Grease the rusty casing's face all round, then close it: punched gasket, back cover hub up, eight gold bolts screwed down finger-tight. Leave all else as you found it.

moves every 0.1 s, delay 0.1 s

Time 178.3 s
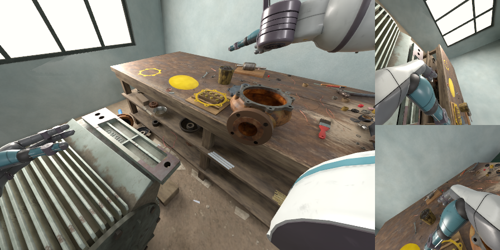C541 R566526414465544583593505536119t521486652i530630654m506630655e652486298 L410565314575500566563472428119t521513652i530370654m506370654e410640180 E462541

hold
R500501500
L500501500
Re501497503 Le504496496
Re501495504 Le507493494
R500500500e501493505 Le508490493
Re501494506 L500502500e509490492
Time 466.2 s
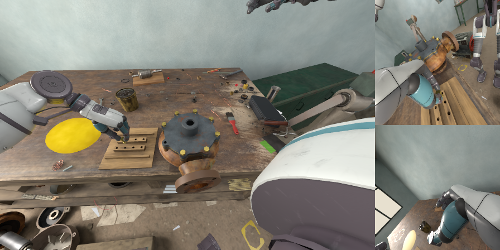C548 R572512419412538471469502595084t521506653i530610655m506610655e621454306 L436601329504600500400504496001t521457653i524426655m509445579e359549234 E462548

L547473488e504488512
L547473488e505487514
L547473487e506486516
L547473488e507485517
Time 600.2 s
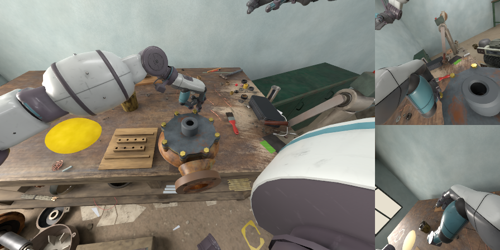C548 R572512419412538471469502595084t521506653i530610655m506610655e621453306 L510589357517599500406516470000t530445600i525436655m508445593e391547278 E462548

L492499487
L481499492
L484500502i500499500
L494500511
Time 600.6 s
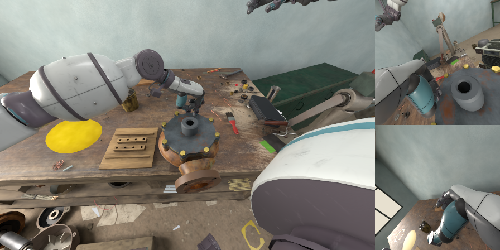C548 R572512419412538471469502595084t521506653i530610655m506610655e621453306 L505589354517598501406517470000t530446600i526441653m508445593e388548275 E462548

L499500518e509499509
L497500521e509498509
L494500523500500500500i499498501
L497502518i499497501
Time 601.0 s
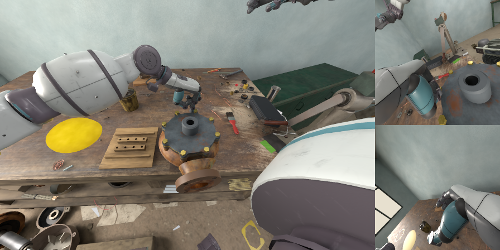C548 R572511419412539471469502595084t521506653i530610655m506610655e621453306 L503588361518598500406517471000t530447601i527444652m508445593e391548278 E462548

L509502514i499496501
L520500509
L517499499
L506500489i500501500
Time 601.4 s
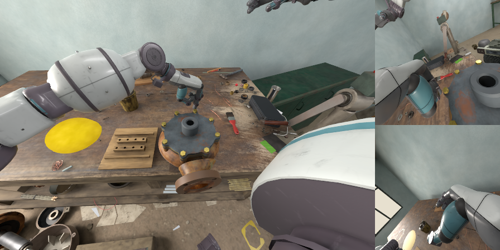C548 R572512419412538471469502595084t521506653i530610655m506610655e621453306 L508589364517598499406516471000t530445600i526440653m508445593e395548281 E462548

L500500482e490495492
L503500479i500499500e490494492
L507501479i501504499
L505501483i501506498
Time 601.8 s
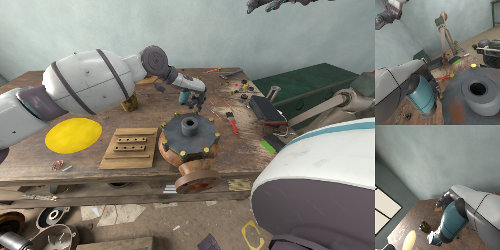C548 R572512419412538471469502595084t521506653i530610655m506610655e621453306 L510589357517598500406517471000t530445600i525438654m508445593e392547278 E462548

L492499488i501504499
L480499492
L483500501i499500500
L493501510i499500500
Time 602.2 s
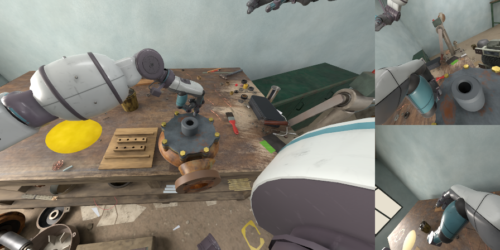C548 R572512419412538471469502595084t521506653i530610655m506610655e621453306 L505589354518598500406517470000t530446600i526440654m508445593e388548275 E462548

L500501518e509499508
L498501522
L495500521i499495502
L497501517
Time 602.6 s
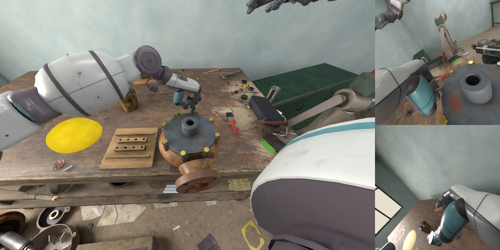C548 R572512419412538471469502595084t521506653i530610655m506610655e621454306 L503589361518598499406517471000t530446600i527445652m508445593e391549278 E462548

L509500513i499493502
L519500509i500499500
L516500499
L506500489e496495498
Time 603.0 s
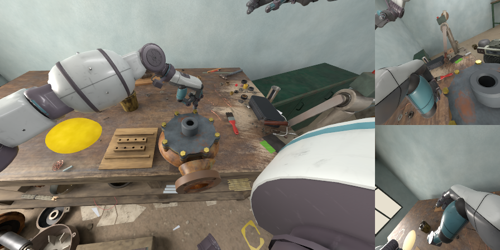C548 R571512419412538471469502595084t521506653i530610655m506610655e621454306 L508589364517598499406516471000t530446600i526441654m508445593e395549281 E462548

L501500482
L503500479
L507500478i500502500
L504500482i501504499
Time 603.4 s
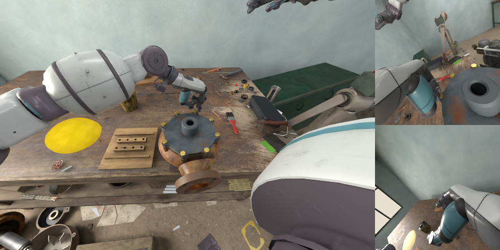C548 R572512419412538471469502595084t521506653i530610655m506610655e621453305 L510589357517598500406517471000t530446600i525438654m508445593e392547278 E462548

L491499487i501504499
L481500492i500502499e486499487
L483501501i500501500
L494501511
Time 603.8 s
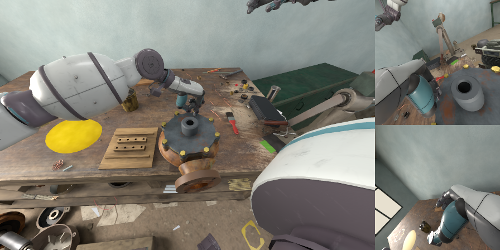C548 R572512419412538471469502595084t521506653i530610655m506610655e621454306 L505589354518598500406517470000t530446600i526441653m508445593e388547275 E462548

L499501518
L497500521
L494499522i499495502
L497501518
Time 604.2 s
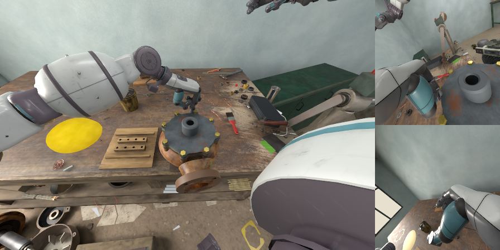C548 R572512419412538471469502595084t521506653i530610655m506610655e621454306 L503589361518598499406517471000t530447600i527444652m508445593e391549278 E462548

L510500514i499494502
L520500508i500499500e513494512
L517499498e507493507
L506500490
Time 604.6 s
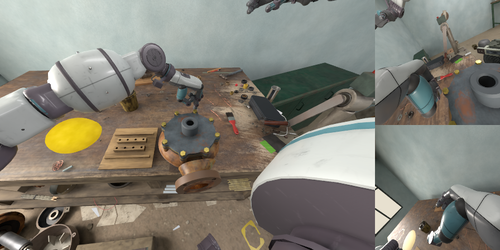C548 R572512419412538471469502595084t521506653i530610655m506610655e621453306 L508589364517598499406516471000t530445600i526440654m508445593e395547281 E462548

L500500482i500501500
L502500479i500502500
L507501479
L505501484
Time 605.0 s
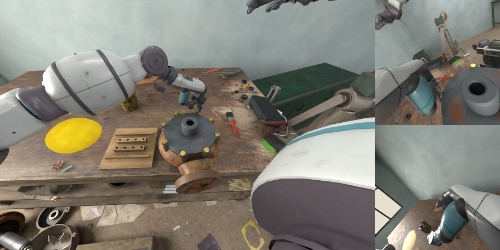C548 R572512419412538471469502595084t521506653i530610655m506610655e621453306 L510589357517598500406517471000t530445600i525436655m508445593e392547278 E462548

L493500488i501505499
L481499492i500502499e485498487
L483500501i499500500
L493500510i499500500
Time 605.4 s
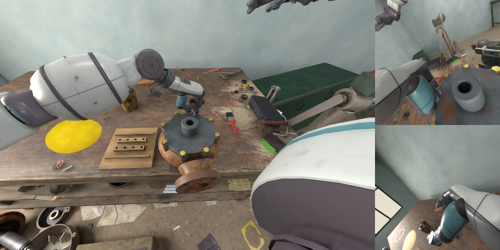C548 R572511419412538471469502595084t521506653i530610655m506610655e621453306 L505589354517598500406517470000t530446600i526441653m508445593e388547275 E462548

L499500518i500499500
L497500522
L495500522
L497501517i499496501
